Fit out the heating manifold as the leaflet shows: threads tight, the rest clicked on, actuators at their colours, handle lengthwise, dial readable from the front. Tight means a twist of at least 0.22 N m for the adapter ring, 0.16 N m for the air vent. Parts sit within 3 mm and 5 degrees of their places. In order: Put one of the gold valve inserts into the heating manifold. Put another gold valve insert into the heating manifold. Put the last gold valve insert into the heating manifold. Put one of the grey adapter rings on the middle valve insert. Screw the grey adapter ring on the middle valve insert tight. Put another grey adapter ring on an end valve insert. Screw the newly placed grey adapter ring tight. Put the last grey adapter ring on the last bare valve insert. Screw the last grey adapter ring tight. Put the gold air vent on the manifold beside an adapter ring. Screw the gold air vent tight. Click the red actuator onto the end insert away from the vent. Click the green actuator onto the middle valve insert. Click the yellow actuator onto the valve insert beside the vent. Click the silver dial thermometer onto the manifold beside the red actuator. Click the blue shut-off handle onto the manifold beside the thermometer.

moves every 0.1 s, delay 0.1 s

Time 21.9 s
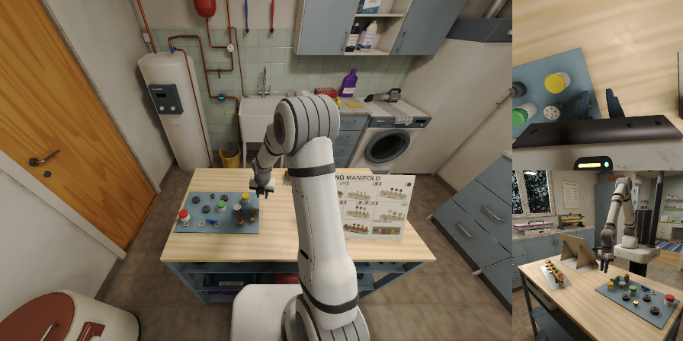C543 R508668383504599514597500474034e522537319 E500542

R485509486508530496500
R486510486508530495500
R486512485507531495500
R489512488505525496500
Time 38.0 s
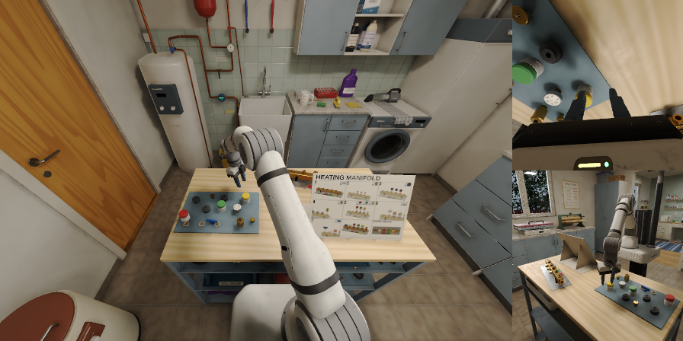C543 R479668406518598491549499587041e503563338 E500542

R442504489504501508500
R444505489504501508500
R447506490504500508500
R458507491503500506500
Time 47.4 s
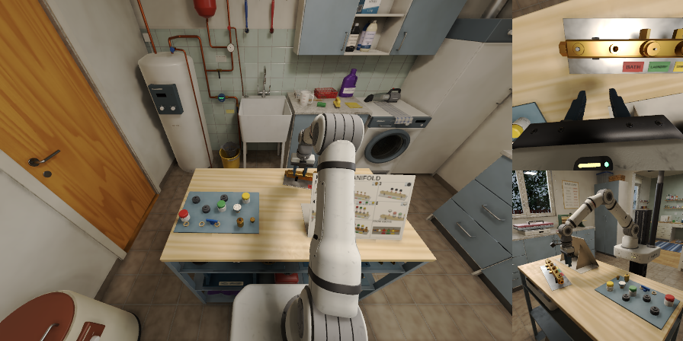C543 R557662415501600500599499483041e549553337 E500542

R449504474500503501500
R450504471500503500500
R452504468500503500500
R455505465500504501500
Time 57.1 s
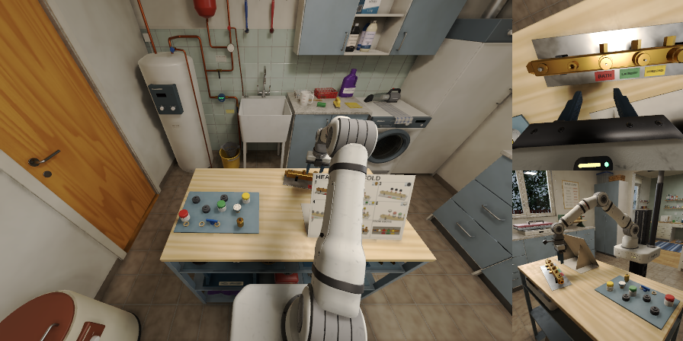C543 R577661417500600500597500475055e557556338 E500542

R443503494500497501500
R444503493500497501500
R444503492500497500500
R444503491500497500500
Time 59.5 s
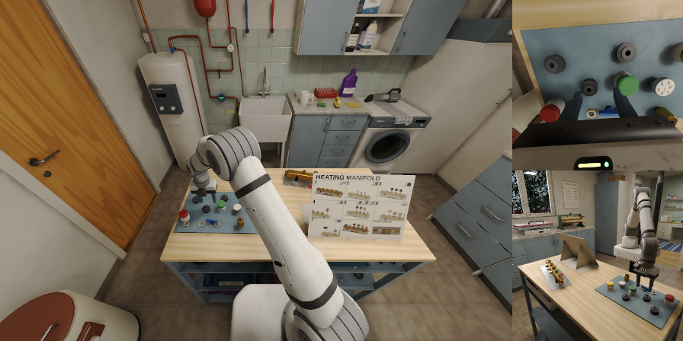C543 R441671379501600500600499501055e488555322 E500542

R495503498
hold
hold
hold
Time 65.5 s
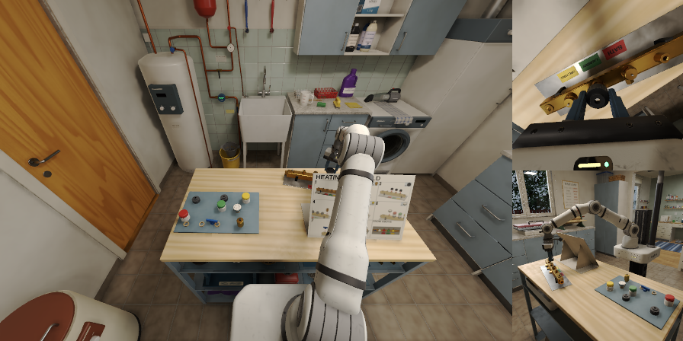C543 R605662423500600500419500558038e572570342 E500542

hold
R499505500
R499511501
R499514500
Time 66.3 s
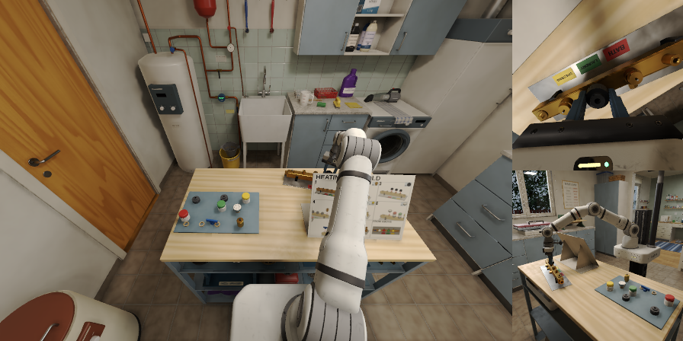C543 R605669423500600500419500558038e572573344 E500542

R500503500500536500500
R500502500500548500500
R500502500500554500500
R500502500500557500500
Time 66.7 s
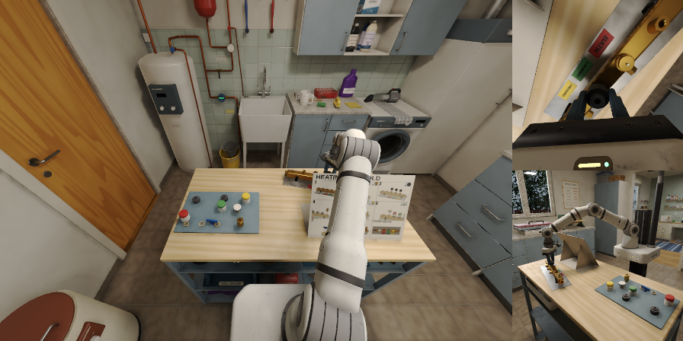C543 R605670424500600500460500592038e572574345 E500542

R500502500500558500500
R500502500500558500500
R500502500501558500500
R500502500501558500500
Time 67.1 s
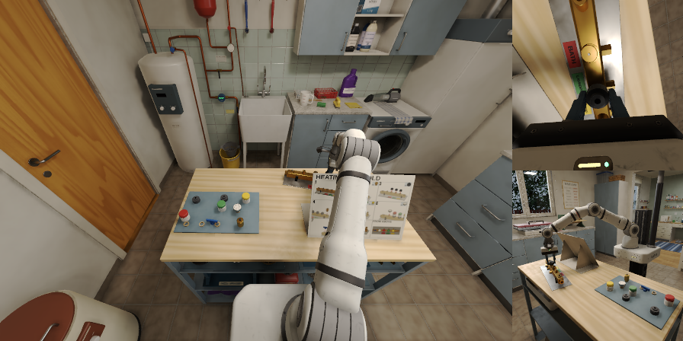C543 R605670424500600500541500591038e572574345 E500542

R500502500501558500500
R500502500500558500500
R500502500500558500500
R500502500501558500500
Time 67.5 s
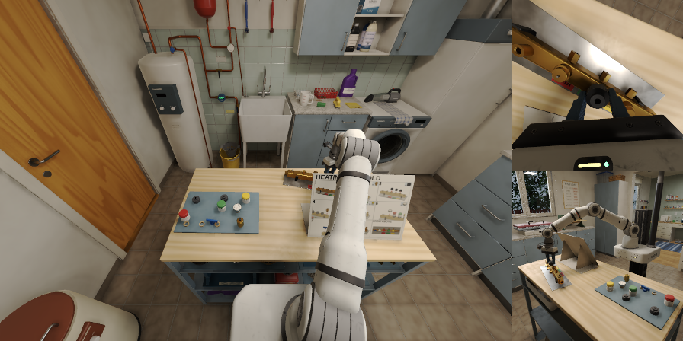C543 R605670424500600500595500531038e572574345 E500542

R500502500501558500500
R500502500500558500500
R500502500500558501500
R500502500500558501500
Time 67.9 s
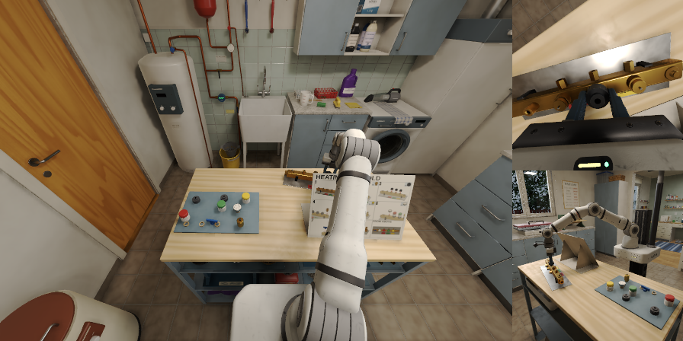C543 R605670424500600500587500450038e572574344 E500542

R500502500500558500500
R500502500500558500500
R500502500501557501500
R500501499501557501500
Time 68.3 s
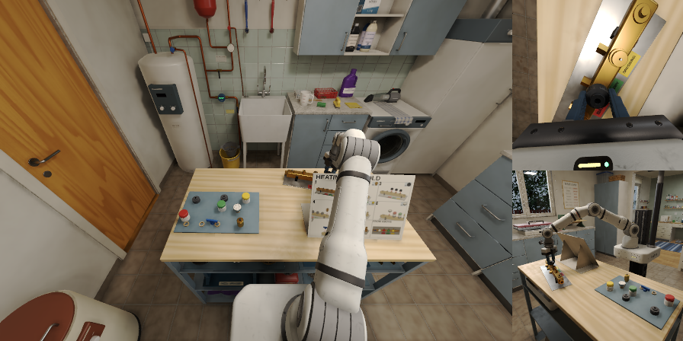C543 R605670424500600500521500402038e572574345 E500542

R500501499500558501500
R500501499501558501500
R500501499501558500500
R500501499500558500500
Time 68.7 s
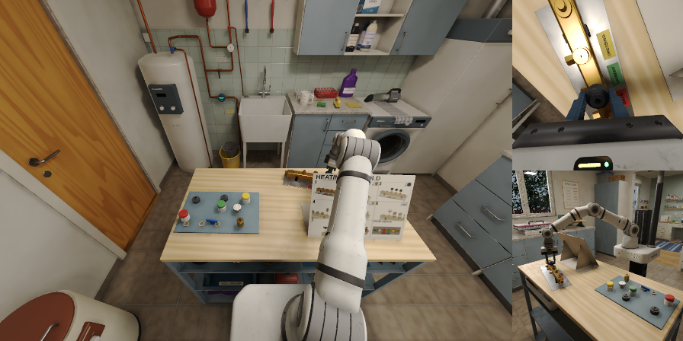C543 R605670423500600500442500418038e572574344 E500542

R500501499500557500500
R500501499500553500500
R500501499500545500500
R500501499500528500500
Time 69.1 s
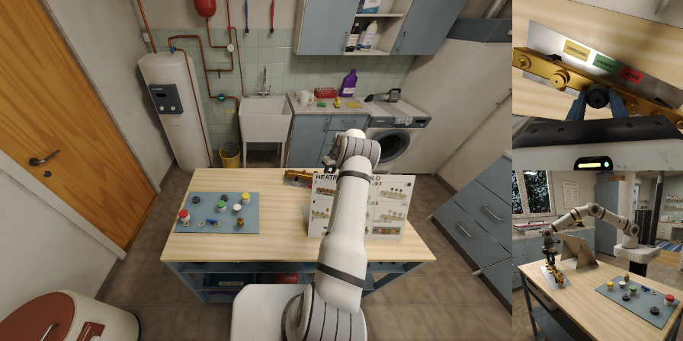C543 R605670423500600500401500483038e572574344 E500542

hold
hold
hold
R500501499500501500510
hold
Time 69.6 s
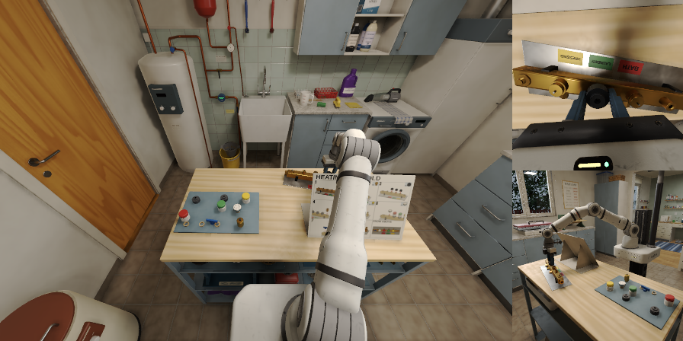C543 R605670423501600500400501500038e572574344 E500542

R500501499500500501500
hold
hold
hold
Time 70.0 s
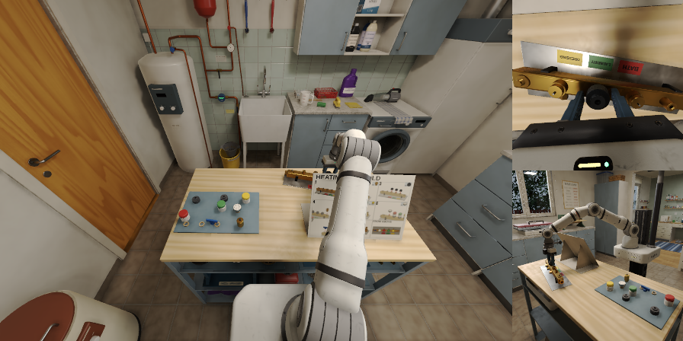C543 R605670423500600500400500500048e572574344 E500542

R500499500500488500500
R500500500500466499500
R500500500500449499500
R499500500500444500500
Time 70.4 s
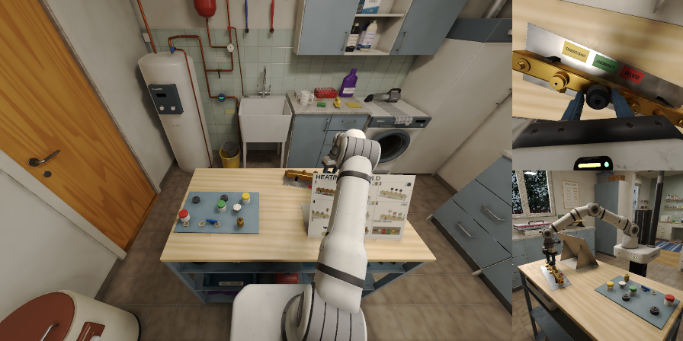C543 R605671423500600500405500469048e572574344 E500542

R500499500500443500500
R500500500500443500500
R500500500500443500500
R500500500500443500500
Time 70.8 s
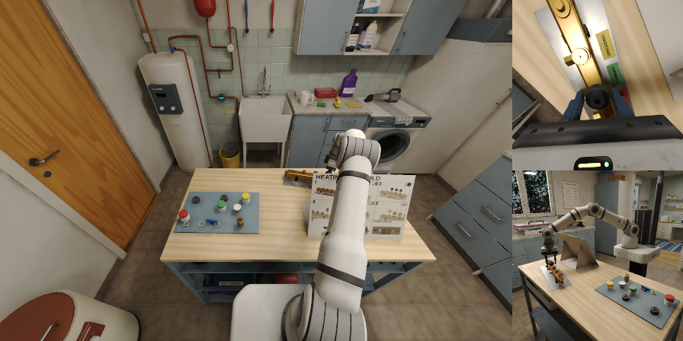C543 R605670423500600500459500409048e572574344 E500542

R500499500500443500500
R500499499500443500500
R500500499500443500500
R500500500500443500500
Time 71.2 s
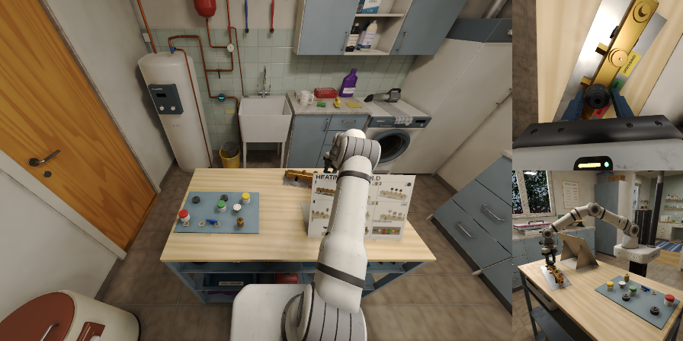C543 R605670423500600500540500408048e572573344 E500542

R500500500500443500500
R500500500500443499500
R500500499500443499500
R500499500500443500500
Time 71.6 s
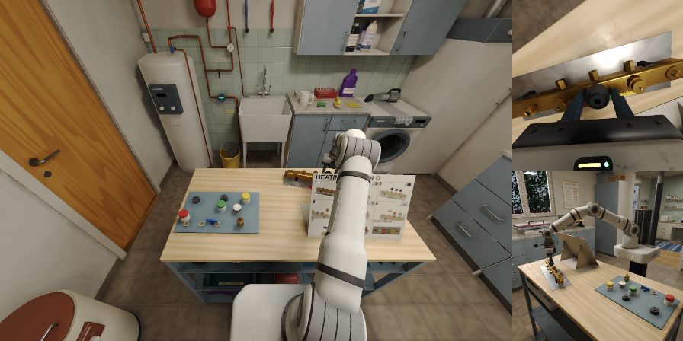C543 R605671423500600500595500468048e572574344 E500542

R500499500500443500500
R500500500500443500500
R500500500500442499500
R500500500500442499500
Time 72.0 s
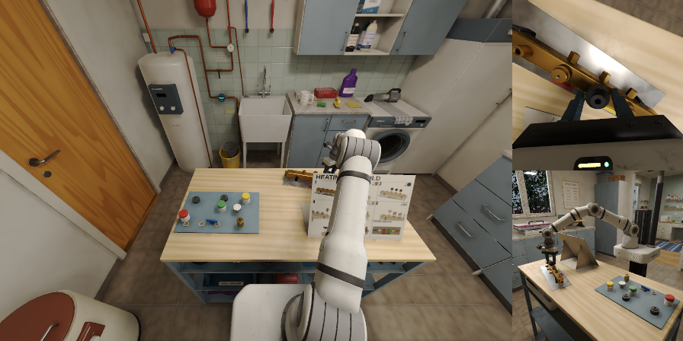C543 R605670423500600500587500549048e572574344 E500542

R500500500500443500500
R500499500500444500500
R500499499500456500500
R500499499500478500500
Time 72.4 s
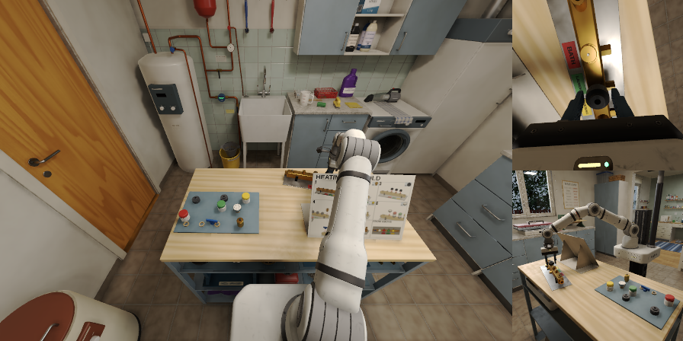C543 R605670423500600500524500597048e572574344 E500542

R500500500500494500500
hold
R500500500500500500460
R500500499500500500460
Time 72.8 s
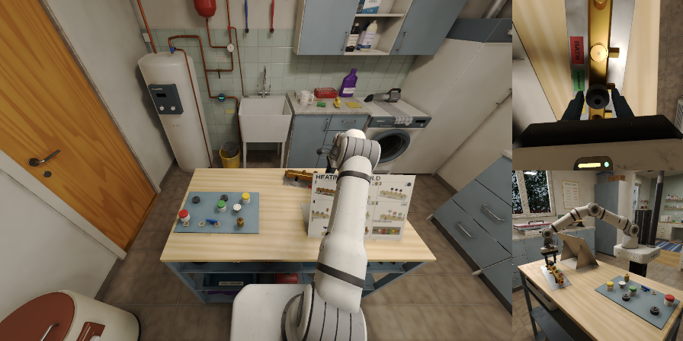C543 R605670423500600500513500599048e572574344 E500542

R500500499500500500460
hold
R500499500500501500461
hold
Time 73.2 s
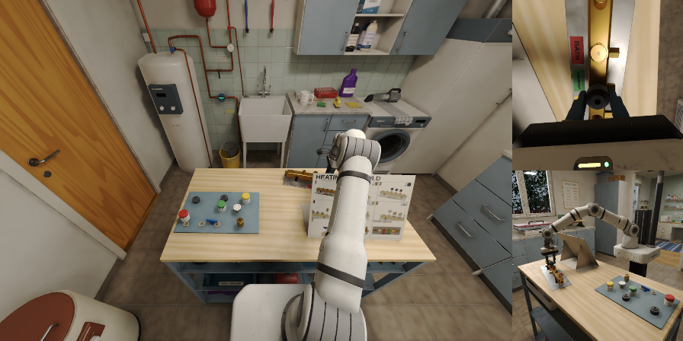C543 R605671423500600500513500599038e572574344 E500542

R500499499500512500500
R500499499500534500500
R500499499500550500500
R500499499500556500500
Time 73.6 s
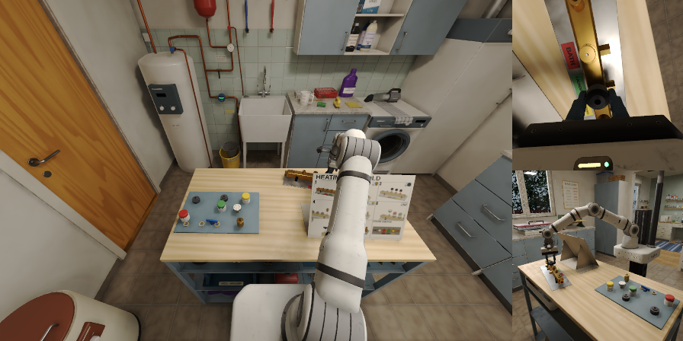C543 R605671423500600500544500590038e572574344 E500542

R500499499500557500500
R500499499500557500500
R500499499500557501500
R500499499500557501500
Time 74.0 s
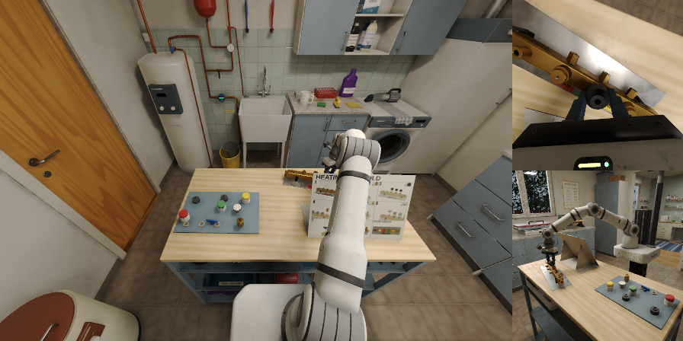C543 R605671423500600500596500529038e572574344 E500542

R500499500500558500500
R500499500500558501500
R500499500500557501500
R500499499500557500500
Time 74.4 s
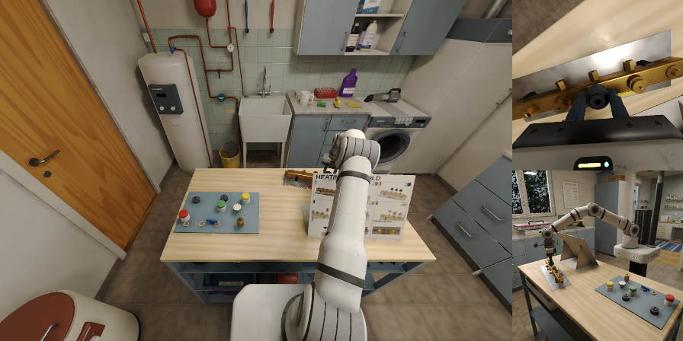C543 R605671423500600500585500448038e572574344 E500542

R500499499501557500500
R500499499501557501500
R500499499501557501500
R500499499501557501500
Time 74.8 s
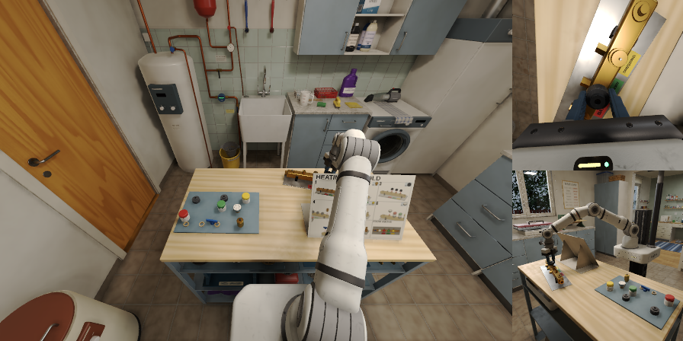C543 R605671423500600500519500402038e572574344 E500542

R500499499501557500500
R500499499501558500500
R500499499501558500500
R500499499501557500500
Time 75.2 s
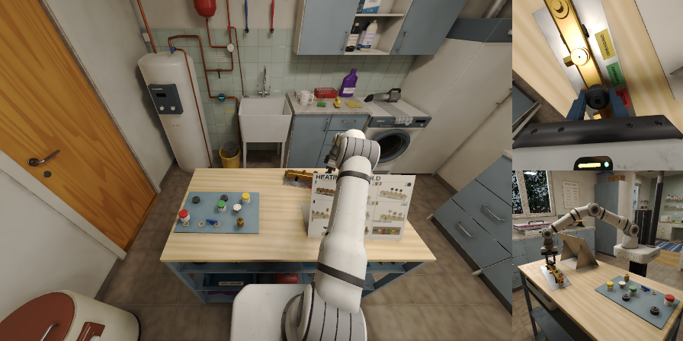C543 R605671423500600500440500420038e572574344 E500542

R500499499501557500500
R500499499501557500500
R500499499500544500500
R500499499500522500500
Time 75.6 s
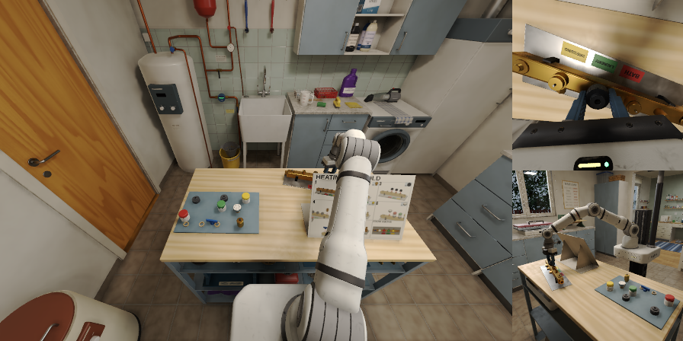C543 R605671423500600500401500489038e572574344 E500542

hold
hold
R500499499500500500510
hold
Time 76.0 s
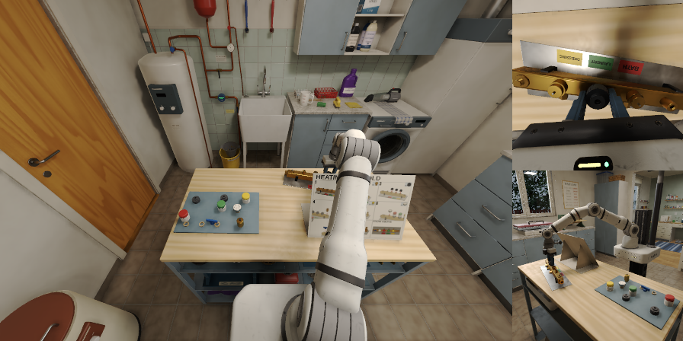C543 R605671423500600500400500500038e572574344 E500542

hold
hold
R500500500500496500500
R500500500500477500500
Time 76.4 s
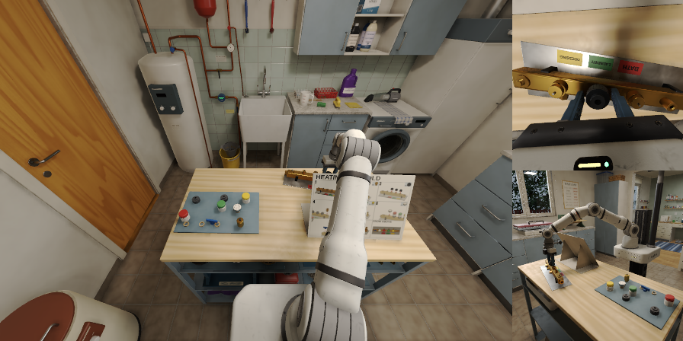C543 R605671423500600500400500500048e572574344 E500542

R500500500500456500500
R500500500500445500500
R500500500500443500500
R500499500500443500500
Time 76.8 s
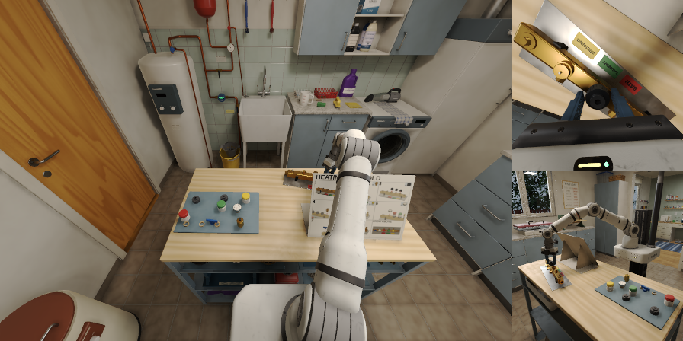C543 R605671423500600500419500441048e572574344 E500542

R500499500500443500500
R499500500500443500500
R499500499500443500500
R500500499500443500500
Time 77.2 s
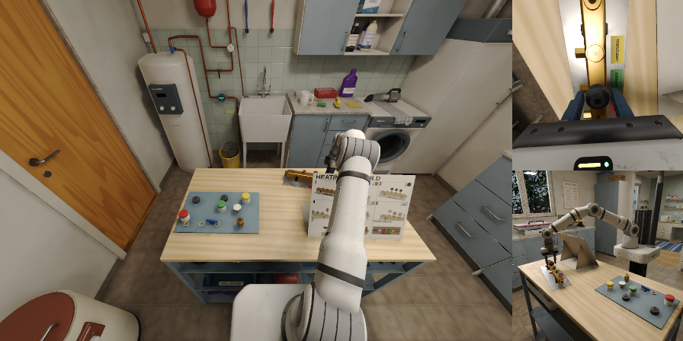C543 R605671423500600500489500401048e572574344 E500542

R501499500501443500500
R500500500500443500500
R500500500500443499500
R500500500500443499500
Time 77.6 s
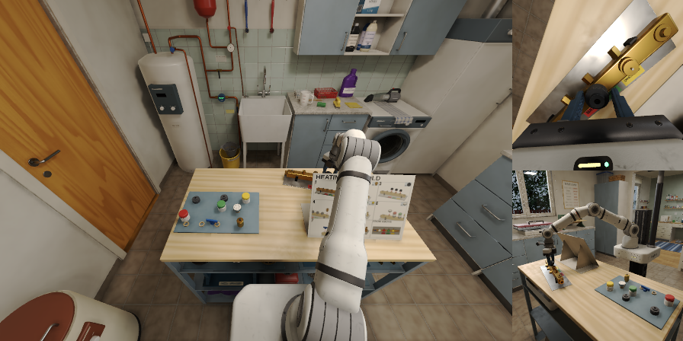C543 R605671423500600500567500425048e572574344 E500542

R500499500500443500500
R500499500500443500500
R500500500500443500500
R500500500500443500500
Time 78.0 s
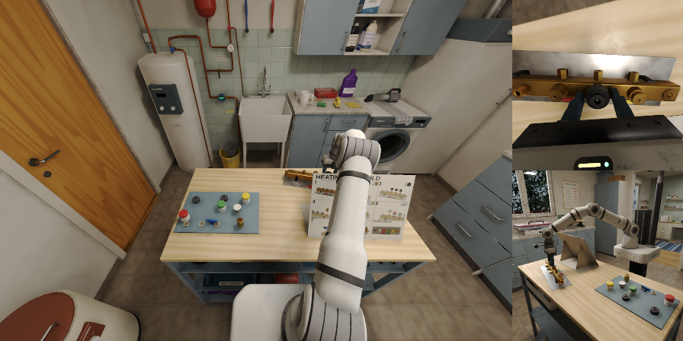C543 R605671423500600500600500499048e572574344 E500542

R500500499500443500500
R500500499500443499500
R500499500500443499500
R500499500500443500500
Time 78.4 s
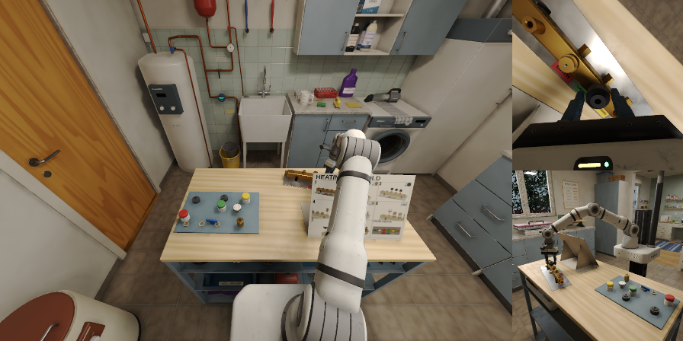C543 R605671423500600500568500573048e572574344 E500542

R500500500500447500500
R500500500500466500500
hold
hold
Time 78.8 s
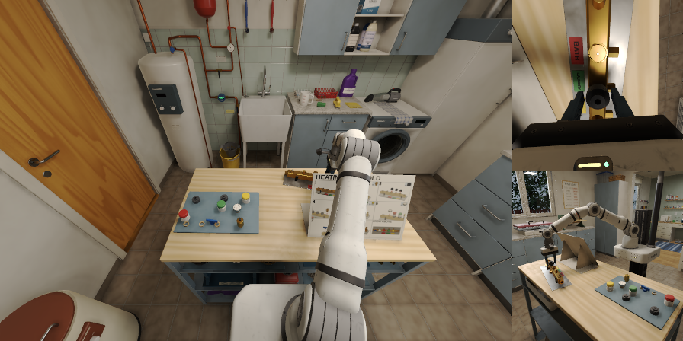C543 R605671423500600500513500599048e572574344 E500542

R500500499500500500460
R500500499500500500460
R500499500500500500460
hold
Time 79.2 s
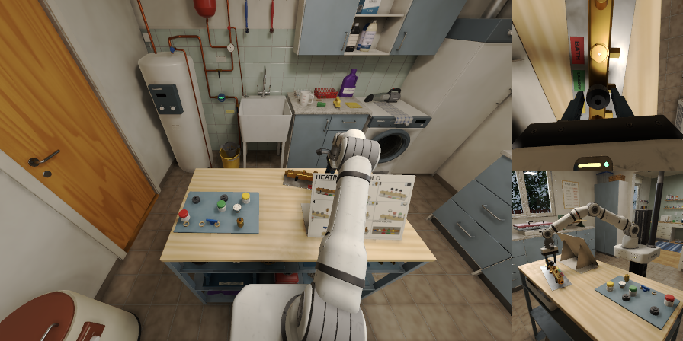C543 R605671423500600500513500599044e572574344 E500542

R500500500500500500461
hold
R500500499500504500500
R500500499500523500500
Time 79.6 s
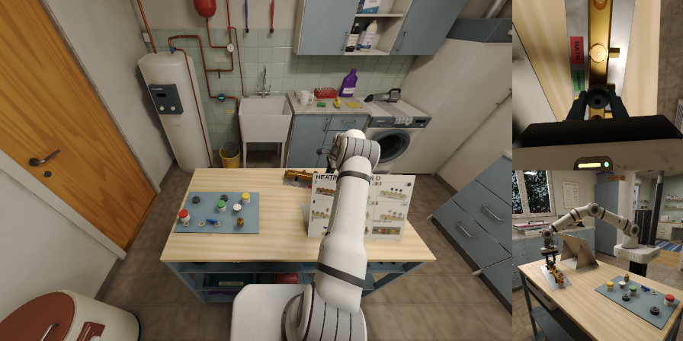C543 R605671423500600500514500599037e572574344 E500542

R500500499500544500500
R500500499500555500500
R500500499500557500500
R500500499500557500500
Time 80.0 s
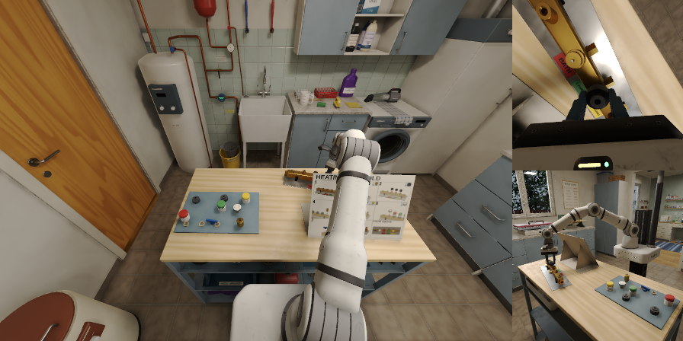C543 R605671423500600500569500572037e572574344 E500542

R500500499500557500500
R500500499500557500500
R500500499500557500500
R500500499500557500500
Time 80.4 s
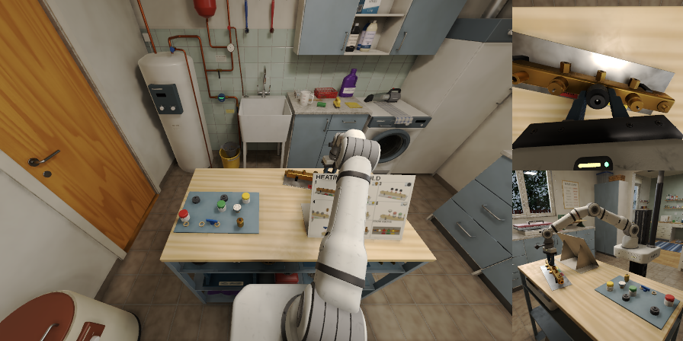C543 R605671423500600500600500498037e572574344 E500542

R500500499500557500500
R500500499500558500500
R500500499500558500500
R500500499500557500500
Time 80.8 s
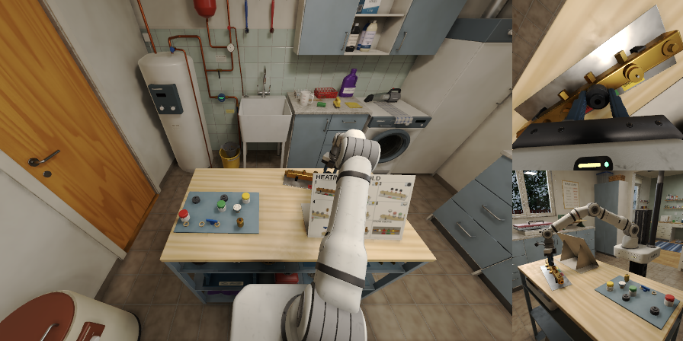C543 R605671423500600500565500424037e572574344 E500542

R500500499500557500500
R500500499500557500500
R500500499500557500500
R500500499500557500500
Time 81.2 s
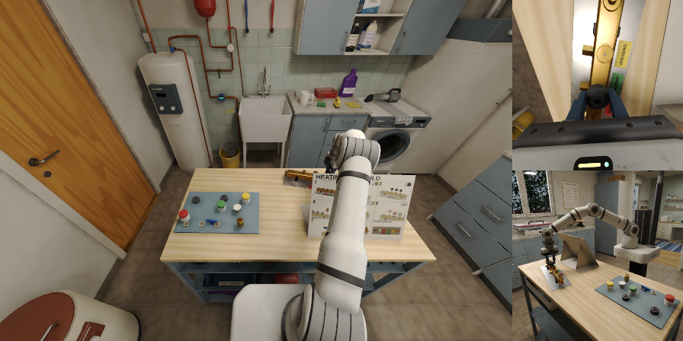C543 R605671423500600500488500401037e572574344 E500542

R500500499500557500500
R500500500501557500500
R500500500501557500500
R500500500501557500500
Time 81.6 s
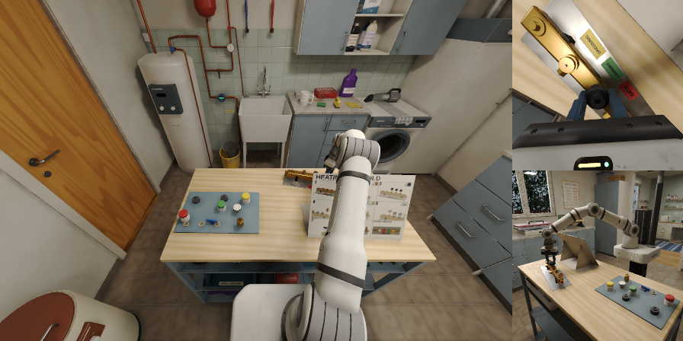C543 R605671423500600500418500442037e572574344 E500542

R500500500500553500500
R500500500500534500500
R500500500500513500500
hold
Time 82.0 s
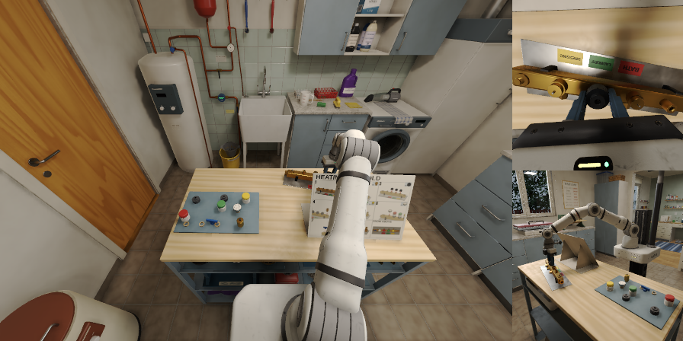C543 R605671423500600500400500498037e572574345 E500542

hold
R500500500500500500511
hold
hold
hold
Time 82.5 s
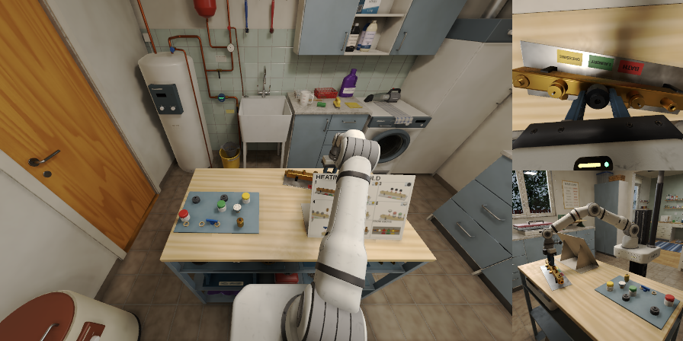C543 R605671423500600500400500500044e572574345 E500542

R500499499500496500500
R500499499500477500500
R500499500500456500500
R500500500500446500500
